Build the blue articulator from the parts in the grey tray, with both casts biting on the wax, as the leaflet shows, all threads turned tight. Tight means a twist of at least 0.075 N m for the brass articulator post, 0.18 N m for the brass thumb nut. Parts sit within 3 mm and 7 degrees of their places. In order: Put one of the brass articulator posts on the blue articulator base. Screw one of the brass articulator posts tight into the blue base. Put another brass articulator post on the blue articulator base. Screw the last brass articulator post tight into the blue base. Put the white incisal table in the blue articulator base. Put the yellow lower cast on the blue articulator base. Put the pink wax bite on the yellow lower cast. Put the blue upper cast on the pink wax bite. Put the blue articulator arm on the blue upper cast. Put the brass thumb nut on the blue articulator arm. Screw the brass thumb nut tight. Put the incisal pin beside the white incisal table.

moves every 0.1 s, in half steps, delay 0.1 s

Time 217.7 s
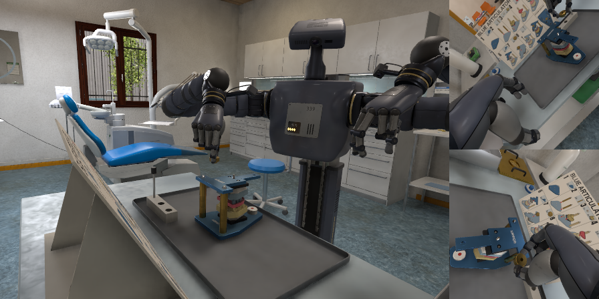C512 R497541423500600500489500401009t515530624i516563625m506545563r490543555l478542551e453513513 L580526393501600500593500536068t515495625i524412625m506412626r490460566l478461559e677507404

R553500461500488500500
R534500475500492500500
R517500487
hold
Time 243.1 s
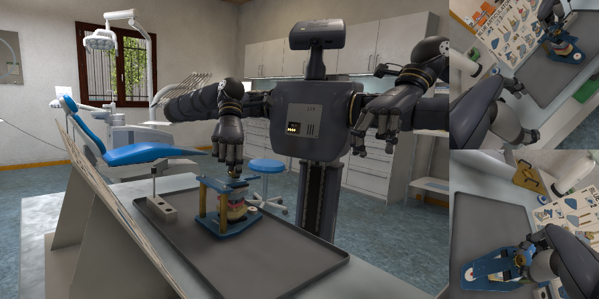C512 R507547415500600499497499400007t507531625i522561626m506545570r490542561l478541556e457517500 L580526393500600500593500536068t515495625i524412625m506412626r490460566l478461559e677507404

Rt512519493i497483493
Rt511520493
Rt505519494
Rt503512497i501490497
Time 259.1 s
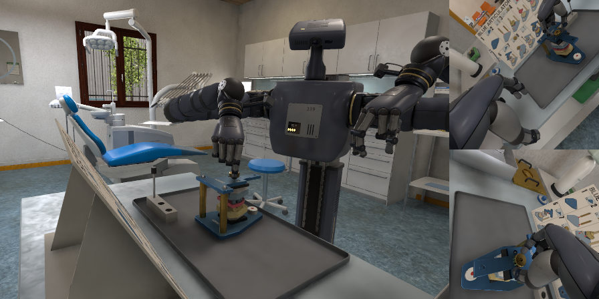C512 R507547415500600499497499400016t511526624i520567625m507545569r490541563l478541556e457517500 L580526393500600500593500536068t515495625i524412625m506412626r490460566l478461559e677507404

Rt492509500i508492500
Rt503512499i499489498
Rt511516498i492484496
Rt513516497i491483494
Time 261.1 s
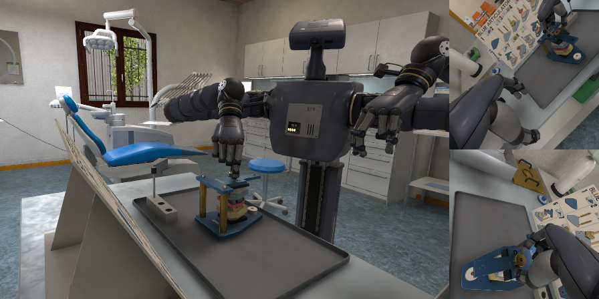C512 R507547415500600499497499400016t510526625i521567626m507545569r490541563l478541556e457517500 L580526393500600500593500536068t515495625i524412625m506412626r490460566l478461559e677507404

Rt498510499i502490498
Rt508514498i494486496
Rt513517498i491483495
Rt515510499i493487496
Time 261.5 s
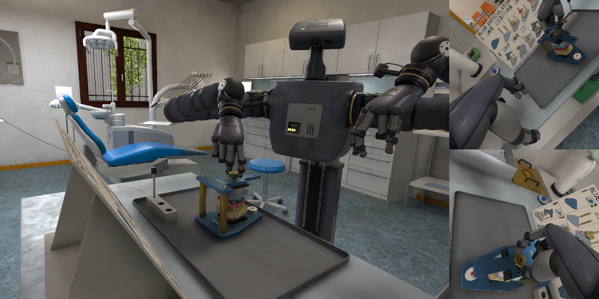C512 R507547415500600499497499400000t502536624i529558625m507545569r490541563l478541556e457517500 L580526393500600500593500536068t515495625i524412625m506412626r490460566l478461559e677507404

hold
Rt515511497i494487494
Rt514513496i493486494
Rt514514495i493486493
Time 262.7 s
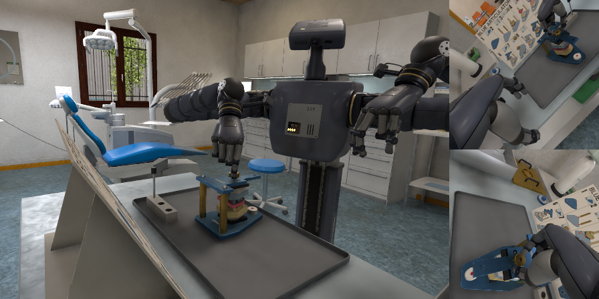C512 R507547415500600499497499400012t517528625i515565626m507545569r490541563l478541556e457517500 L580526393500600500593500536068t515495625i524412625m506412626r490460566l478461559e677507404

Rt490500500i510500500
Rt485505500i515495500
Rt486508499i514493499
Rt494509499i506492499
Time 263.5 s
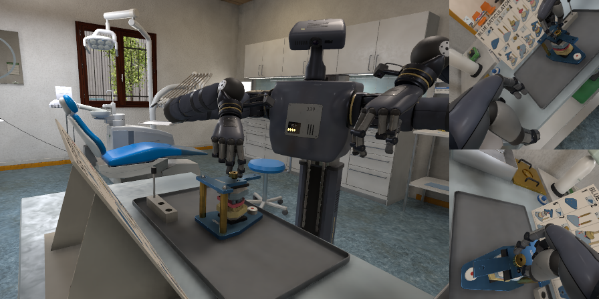C512 R507547415500600499497499400001t503535624i529558625m507545569r490541563l478541556e457517500 L580526393500600500593500536068t515495625i524412625m506412626r490460566l478461559e677507404

Rt514511498i493487495
Rt514512496i492486494
Rt514513495i492486493
Rt515515494
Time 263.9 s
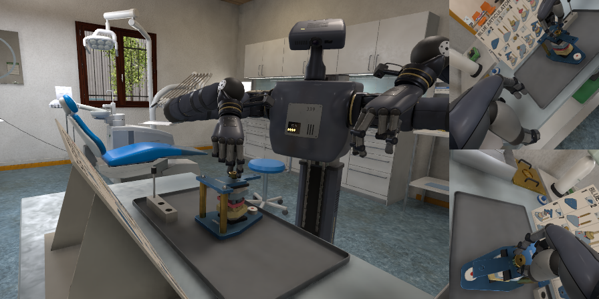C512 R507547415500600499497499400005t506532625i525560626m507545569r490541563l478541556e457517500 L580526393500600500593500536068t515495625i524412625m506412626r490460566l478461559e677507404

Rt514517494i495484493
Rt513519493
hold
Rt504501499i497501500
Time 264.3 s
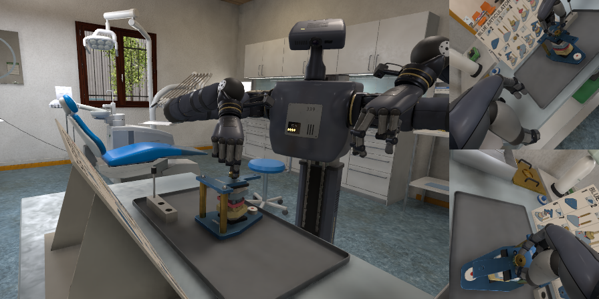C512 R507547415500600499497499400010t514529625i517563625m507545569r490541563l478541556e457517500 L580526393501600500593500536068t515495625i524412625m506412626r490460566l478461559e677507404

Rt502499500i498503500
Rt501496500i498505500
Rt499497500i501503500
Rt493499500i507501500
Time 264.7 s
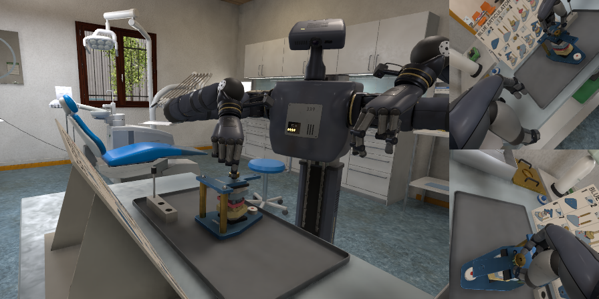C512 R507547415500600499497499400015t516526625i515567625m507545569r490541563l478541556e457517500 L580526393500600500593500536068t515495625i524412625m506412626r490460566l478461559e677507404

Rt487503500i513497500
Rt485507500i515493500
Rt490509499i509492499
Rt500511499i500489498
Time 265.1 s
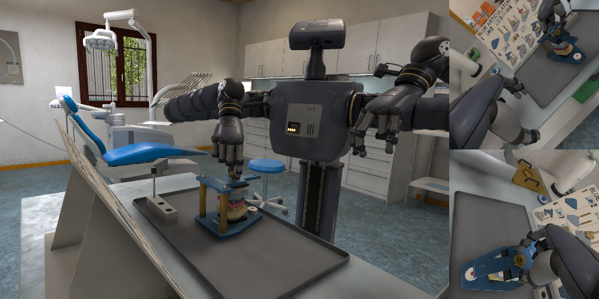C512 R507547415500600499497499400010t502529625i530563626m507545569r490541563l478541556e457517500 L580526393501600500593500536068t515495625i524412625m506412626r490460566l478461559e677507404

Rt510515498i493485496
Rt513516497i491483494
Rt515511498i493487495
Rt515511498i493487495
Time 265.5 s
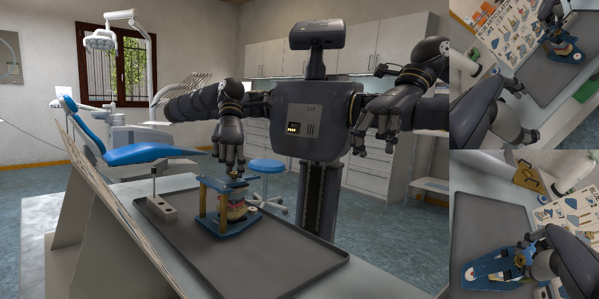C512 R507547415500600499497499400001t502535624i528558625m507545569r490541563l478541556e457517500 L580526393500600500593500536068t515495625i524412625m506412626r490460566l478461559e677507404

Rt515512497i493486494
Rt514514496
Rt513516495i494485493
Rt513517494i495484493
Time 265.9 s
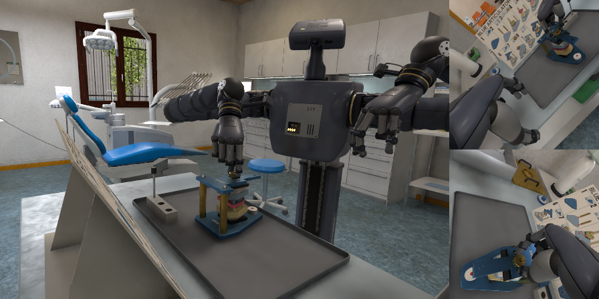C512 R507547415500600499497499400006t507532625i525561626m507545569r490541563l478541556e457517500 L580526393501600500593500536068t515495625i524412625m506412626r490460566l478461559e677507404

Rt512518493i495483493
hold
hold
Rt502499500i498502500
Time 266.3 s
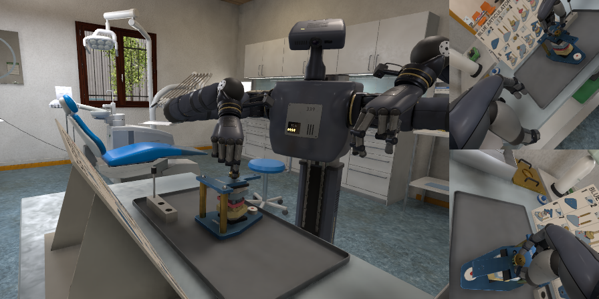C512 R507547415500600499497499400009t516529625i517563625m507545569r490541563l478541556e457517500 L580526393501600500593500536068t515495625i524412625m506412626r490460566l478461559e677507404

Rt501496500i498505500
Rt500496500
Rt495497500i504503500
Rt488501500i510499500
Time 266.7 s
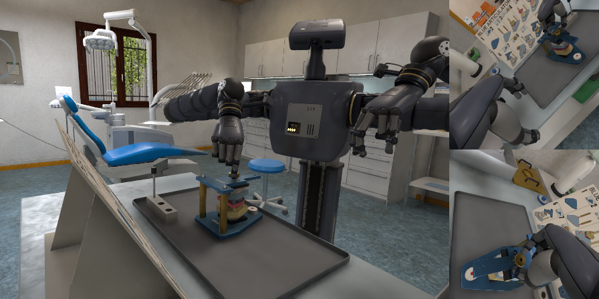C512 R507547415500600499497499400014t517526625i515567625m507545569r490541563l478541556e457517500 L580526393500600500593500536068t515495625i524412625m506412626r490460566l478461559e677507404

Rt484505500i514495500
Rt486508499i512493499
Rt496510499i504491499
Rt507514498i496487497
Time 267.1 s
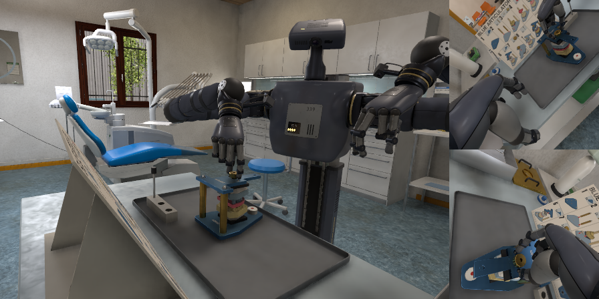C512 R507547415500600499497499400008t500531624i530562625m507545569r490541563l478541556e457517500 L580526393501600500593500536068t515495625i524412625m506412626r490460566l478461559e677507404

Rt514516498i492483495
Rt515510499i493487496
hold
Rt514511497i493487494
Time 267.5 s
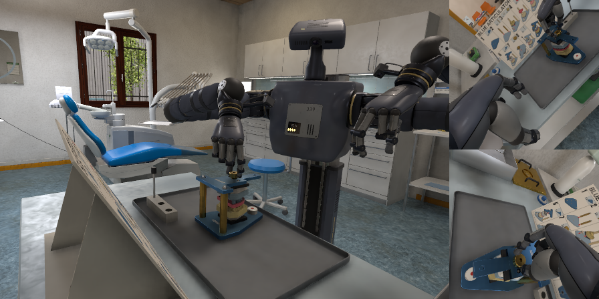C512 R507547415500600499497499400001t504535625i528558625m507545569r490541563l478541556e457517500 L580526393501600500593500536068t515495625i524412625m506412626r490460566l478461559e677507404

Rt514512496i493486493
Rt514514495i493486493
Rt514515494i494485493
Rt513517494i495484494
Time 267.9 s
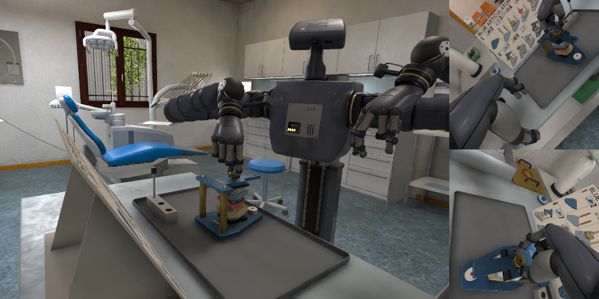C512 R507547415500600499497499400007t508531625i523561625m507545569r490541563l478541556e457517500 L580526393501600500593500536068t515495625i524412625m506412626r490460566l478461559e677507404

Rt512518493
Rt510519493
Rt504500500i497501500
Rt502497500i497504500
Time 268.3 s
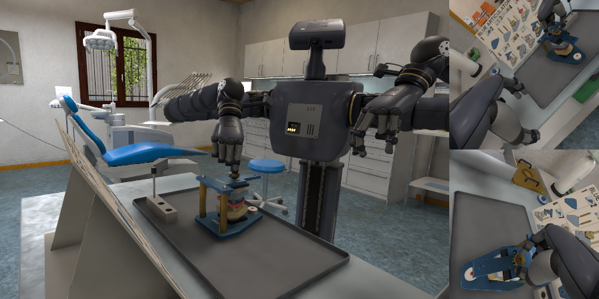C512 R507547415500600499497499400009t515530624i517563626m507545569r490541563l478541556e457517500 L580526393501600500593500536068t515495625i524412625m506412626r490460566l478461559e677507404

Rt502496500i498505500
Rt498497499i502503499
Rt491499500i508501500
Rt485504500i513496500
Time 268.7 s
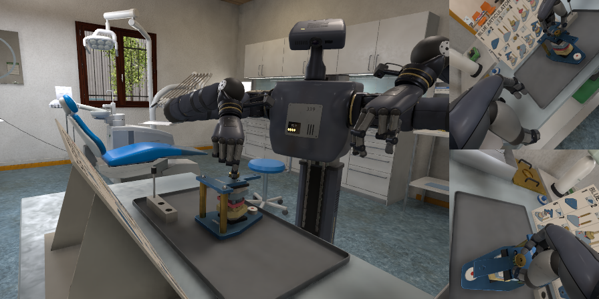C512 R507547415500600499497499400016t516526624i516567625m507545569r490541563l478541556e457517500 L580526393500600500593500536068t515495625i524412625m506412626r490460566l478461559e677507404

Rt485507500i514493500
Rt492509499i508492499
Rt502512499i499489498
Rt511516498i492484495
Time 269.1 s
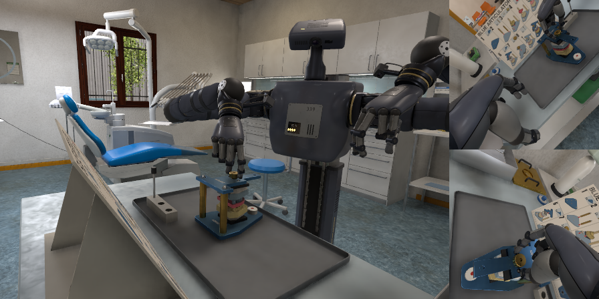C512 R507547415500600499497499400007t500531624i531561625m507545569r490541563l478541556e457517500 L580526393500600500593500536068t515495625i524412625m506412626r490460566l478461559e677507404

Rt513516497i491483494
Rt515510498i493487495
hold
Rt515511497i494487494
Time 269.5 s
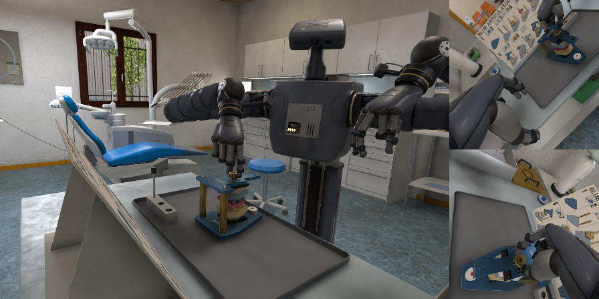C512 R507547415500600499497499400002t504535624i527558625m507545569r490541563l478541556e457517500 L580526393500600500593500536068t515495625i524412625m506412626r490460566l478461559e677507404

Rt514513496i493486494
Rt514514495
Rt514516494i494485493
Ri496484493
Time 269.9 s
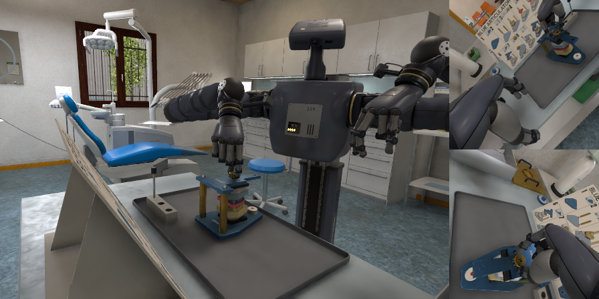C512 R507547415500600499497499400007t507531624i523561626m507545569r490541563l478541556e457517500 L580526393500600500593500536068t515495625i524412625m506412626r490460566l478461559e677507404

Rt512519494i497484493
Ri498483494
Rt504515495i499487495
Rt502503498i500498498
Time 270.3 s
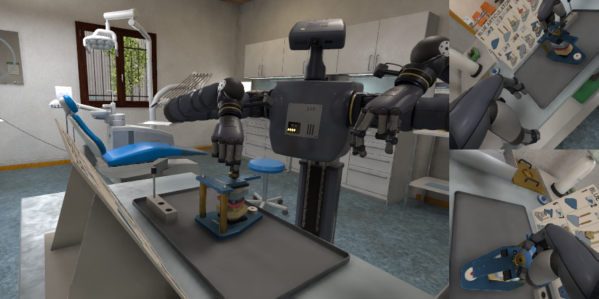C512 R507547415500600499497499400010t513529625i517563625m507545569r490541563l478541556e457517500 L580526393501600500593500536068t515495625i524412625m506412626r490460566l478461559e677507404

Rt500496500i500505500
Rt501496500
Rt502497500
Ri499501500
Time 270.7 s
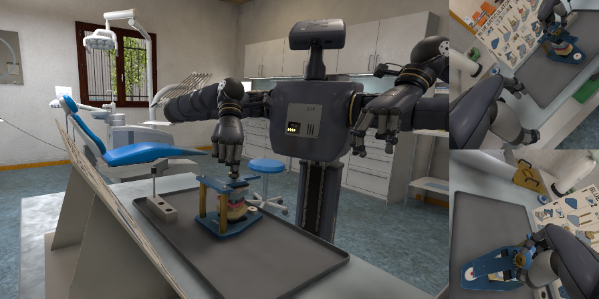C512 R507547415500600499497499400016t513526624i517568625m507545569r490541563l478541556e457517500 L580526393501600500593500536068t515495625i524412625m506412626r490460566l478461559e677507404

hold
hold
Rm500499503r500500501l500500501
Ri499501500m499499505r500499503
Rl500500502
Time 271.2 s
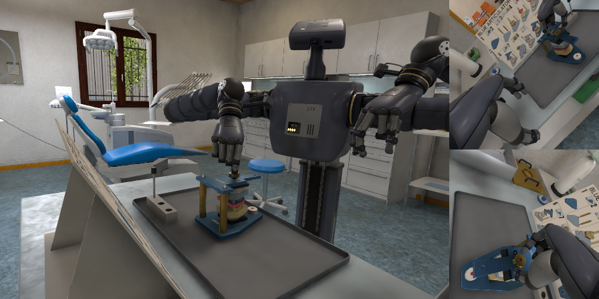C512 R507547415500600499497499400016t515525624i516568625m507544572r490541564l478541557e457517500 L580526393500600500593500536068t515495625i524412625m506412626r490460566l478461559e677507404

Ri499501500r500500502
R500498500502500499500m500500501l500499501
R500496500
R500496500
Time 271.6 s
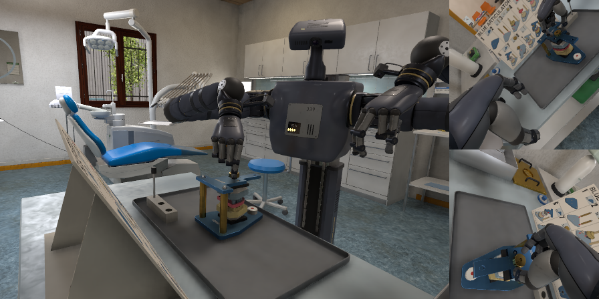C512 R507547415500600500497500400017t515525624i515569625m506543574r490540566l478540558e457517500 L580526393501600500593500536068t515495625i524412625m506412626r490460566l478461559e677507404

R500496500l501499501
R500496500
hold
hold
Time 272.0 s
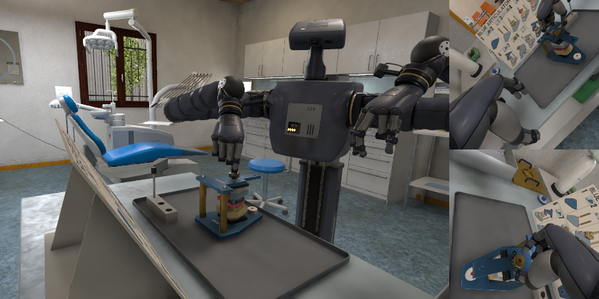C512 R507546415500600500497500400017t515525624i515569625m506543574r490540566l479539559e457516500 L580526393500600500593500536068t515495625i524412625m506412626r490460566l478461559e677507404

hold
Rt500496501i500505501m500500503
Rt500486502i500516502m499501517
Rt500474501i505526501m498520540
Rt501471499i508527498m498553546
Rt501479498i507520497m500554532
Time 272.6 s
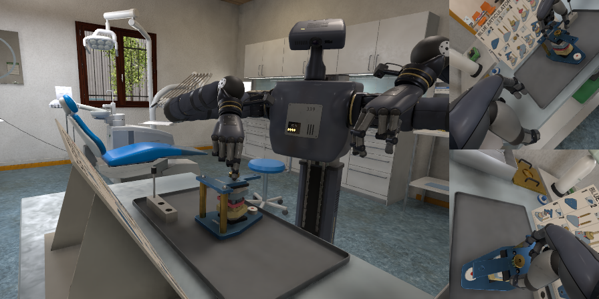C512 R507546415500600500497500400050t514506626i518590627m505551604r490540566l479539559e457516500 L580526393500600500593500536068t515495625i524412625m506412626r490460566l478461559e677507404

Rt500486498i504511498m502538511
Rm502518500
Rt500497499i501501500m501510500
Rt500504501i501497501m500496500
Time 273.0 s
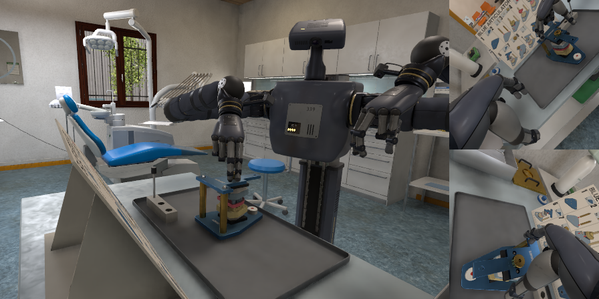C512 R507546415500600500497500400096t515488623i523605624m506602625r490540566l479539559e457516500 L580526393500600500593500536068t515495625i524412625m506412626r490460566l478461559e677507404

R500498500501498502500t500513501i500489501m500488500
R500498500501494502500t500516501i500488501m500489500
R501500502500490500500t500513500i500489500m500489500
R501500502500484500500t500511500i500490500m500488500
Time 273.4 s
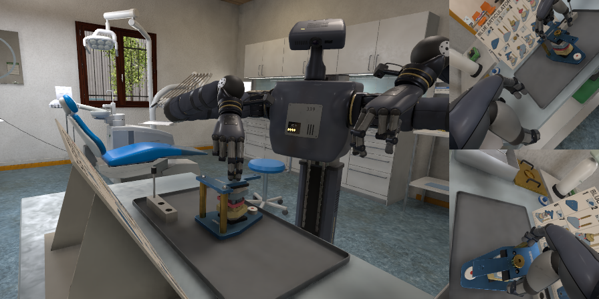C512 R507546415499600500500500400076t515502624i524594626m506593626r490540566l479539559e457516500 L580526393500600500593500536068t515495625i524412625m506412626r490460566l478461559e677507404

R498500501500478500500t500513500i500490500m500488500
R500500500500476500500t500513500i500490500m500488500
R500500500500474500500t500511500i500490500m500489500e498498507
R500500500500474500500t500508500i500489500m500495500
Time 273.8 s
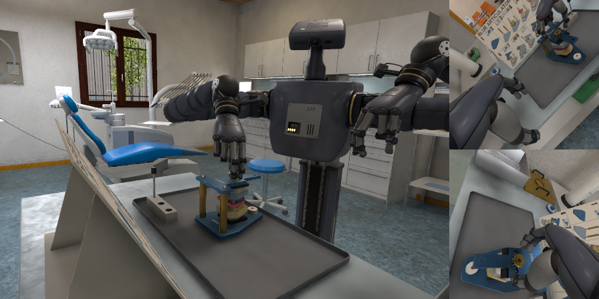C512 R507546415499600500519501402045t515518624i524580626m506576626r490540566l479539559e457517502 L580526393501600500593500536068t515495625i524412625m506412626r490460566l478461559e677507404

R500500500499474498500t500502500i500495500m500496500
R501500502499474498500t500502500i500495500
R500500500500474500500t500503499i500497499m500495499
R500500500500474500500t500501500m500499500
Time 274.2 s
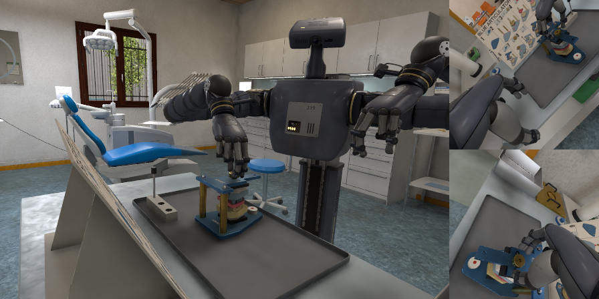C512 R507546415499600500538500408035t515522624i524572626m506571625r490540566l479539559e457518502 L580526393501600500593500536068t515495625i524412625m506412626r490460566l478461559e678506404

R500498500500474500500i500499500
R501500502500474500500
R501500502500474500500
R502500499500474500500
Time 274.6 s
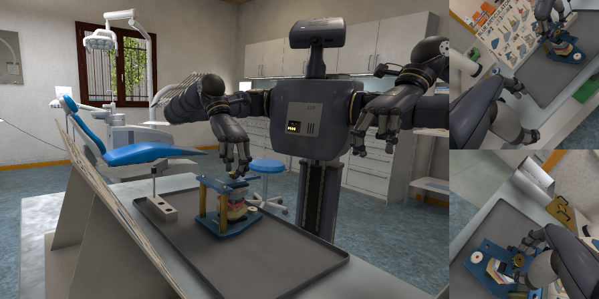C512 R508546415499600500554500416034t515522624i524571626m506571626r490540566l479539559e457519502 L580526393500600500593500536068t515495625i524412625m506412626r490460566l478461559e677506404

R502500499500474500500
R500500500500474500500
R498502501502478499500
R501504502502484499500
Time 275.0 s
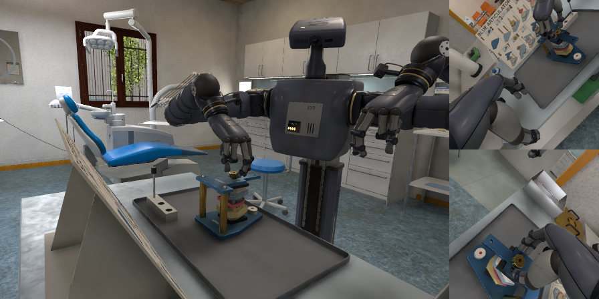C512 R508546415499600500569500428034t515522624i524571626m506571626r490540566l479539559e458520500 L580526393500600500593500536068t515495625i524412625m506412626r490460566l478461559e677506404

R502506501500490500500
R500506500500494500500
R500506500
R500504500t500504500i500496500m500496500
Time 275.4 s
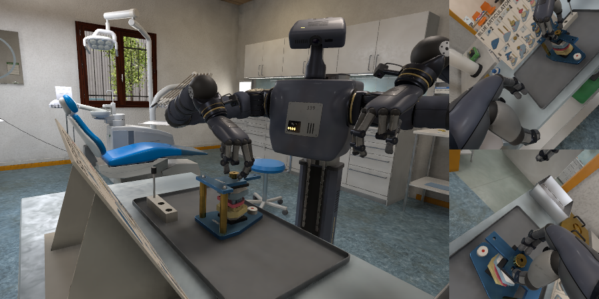C512 R508548415500600500574501433034t515522624i524571626m506571626r490540566l479539559e459521499 L580526393500600500593500536068t515495625i524412625m506412626r490460566l478461559e677506404

Rt500505500i500494500m500495500
Rt500505500i500494500m500494500
Rt500505500i500494500m500494500
Rt500504500i500494500m500494500
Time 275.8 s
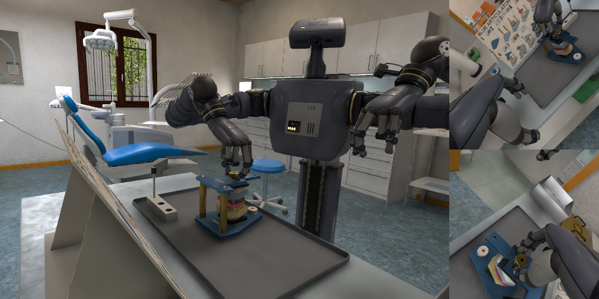C512 R508548415500600500574501433024t515527624i524565626m506566626r490540566l479539559e459521499 L580526393501600500593500536068t515495625i524412625m506412626r490460566l478461559e677506404

Rt500502500i500494500m500494500
Ri500498499m500499499
Rt501512497i499494498m500494497r500500499l500500499
Rt502525492i498489496m500489495r500500497l500500497
Rt504533486i497484494m499484493
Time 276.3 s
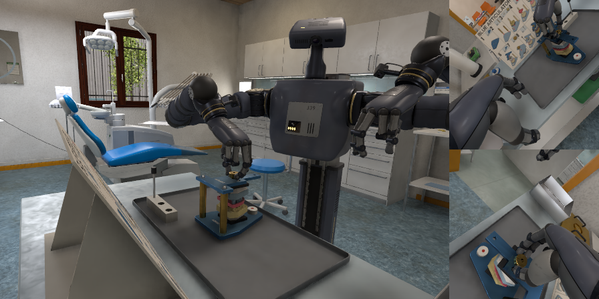C512 R508548415500600500574501433017t515529624i524561625m506562625r490540565l478539558e459521499 L580526393501600500593500536068t515495625i524412625m506412626r490460566l478461559e677506404

Rr500500497l501501497
R500500500500506500500t503532487i497483494m499483492r500500497l501501498
R500500500500514500500t503531487l501501498
R500500500500524500500r500500497l500500498e492492515
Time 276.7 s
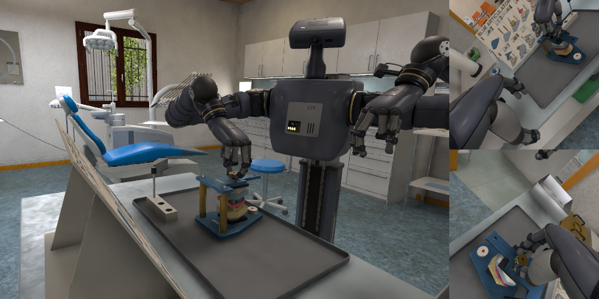C512 R508548415500600500572501431016t516531624i523561626m505562625r490540562l479540555e459521499 L580526393500600500593500536068t515495625i524412625m506412626r490460566l478461559e677506404

R498500501500536500500
R498500501500548500500r500501497l500500498
R498500501500556500500
R498500501498558501500
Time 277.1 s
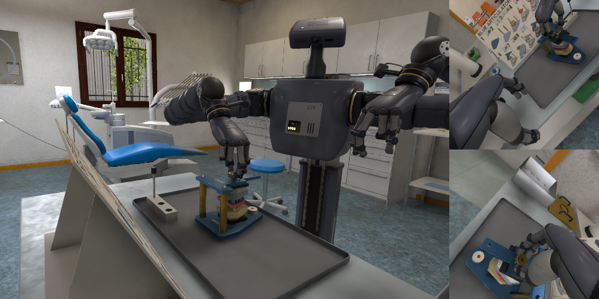C512 R508548415500600501543500410016t515530624i523560626m505562625r490541558l479540553e457519502 L580526393500600500593500536068t515495625i524412625m506412626r490460566l478461559e678506404

R498500501499558502500r500501498l500501498
R498500501501558502500
R498500501500560500500
R498500501500560500500t503531487r499501499e511486474
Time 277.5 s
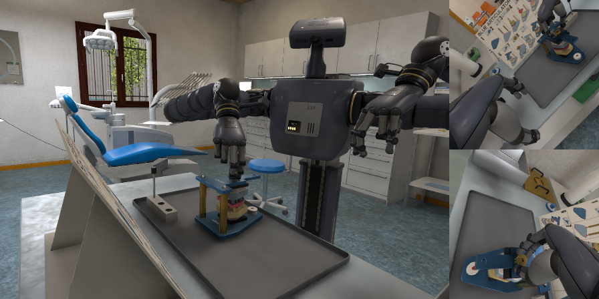C512 R508548415499600500501500400016t515530624i523560626m505562625r490542556l478541551e457517501 L580526393500600500593500536068t515495625i524412625m506412626r490460566l478461559e678506404

R498500501500558500500
R498500501500556500500
R499500502500554500500
R499500502500552500500
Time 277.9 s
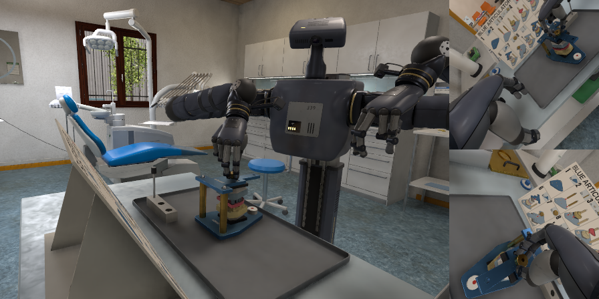C512 R508548415500600500464500407015t511531624i524559626m505562626r489542556l478541551e459515496 L580526393500600500593500536068t515495625i524412625m506412626r490460566l478461559e678506404

R499500502502548499500t509531487r500501500e522488462
R499500502502544499500
R497500503502542499500t512531487e520480469
R497500503502542499500e517460472
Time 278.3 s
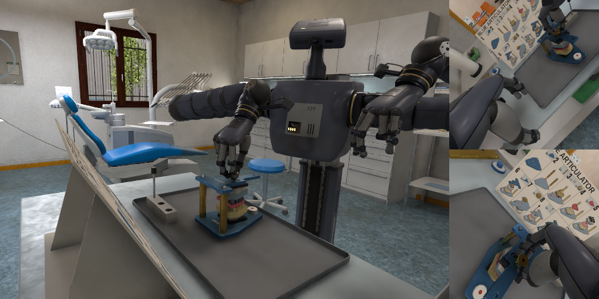C512 R508548414500600500434500424014t509531623i524559625m505562626r490543556l478541551e464514488 L580526393500600500593500536068t515495625i524412625m506412626r490460566l478461559e677507404

R499500504501540502500e519450473
R499500504502540501500e520448475
R497500505502542499500t514531487m501482491e522448477
R499500504502538499500e525452478
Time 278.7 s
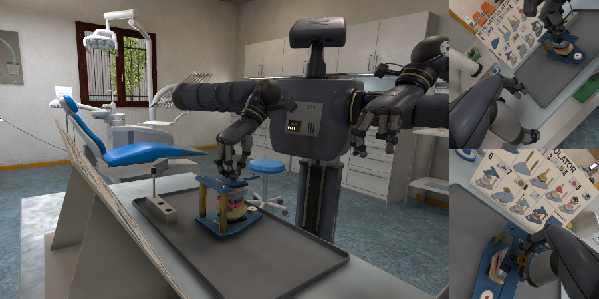C512 R508548415499600499413499451014t507532623i524558625m506563626r490543556l478541551e469502481 L580527393501600500593500536068t515495625i524412625m506412626r490460566l478461559e678506404

R499500504502532499500t517531487i497486494e520462484
R499500504502524499500e517472487
R499500504501516498500t519531487m497480491e510482493
R499500504501510498500
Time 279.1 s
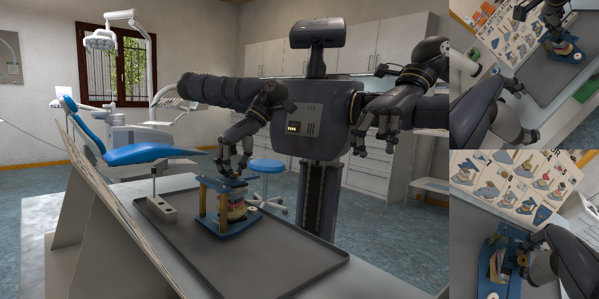C512 R507548414499600500406499467013t507532623i526557625m508563626r490543556l478541551e473495478 L580526393500600500593500536068t515495625i524412625m506412626r490460566l478461559e677506404

Rt520532486i495486494m497480490
R499500504
Rt521532485
R499500502500500500500
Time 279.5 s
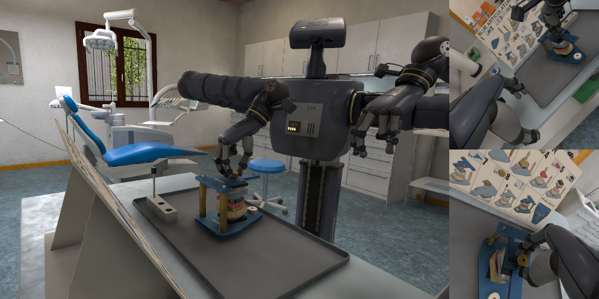C512 R508548415499600500405499468014t510531624i525557625m507563626r490543556l478541551e473495478 L580526393500600500593500536068t515495625i524412625m506412626r490460566l478461559e677506404

hold
hold
hold
Rt514530488i496486493m498482491
Rt509514496i498494498m499491497
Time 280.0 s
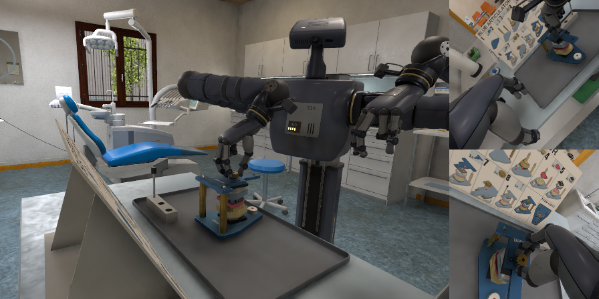C512 R508548414499600499405498467015t512531624i525558625m507563626r490543556l478541551e473495478 L580526393500600500593500536068t515495625i524412625m506412626r490460566l478461559e677506404

Rt500499500i500501500m501500500
Rt500498500i500502500m501502500
Rt501497500i500503500m501503500
Rt501497500i500503500m500504500
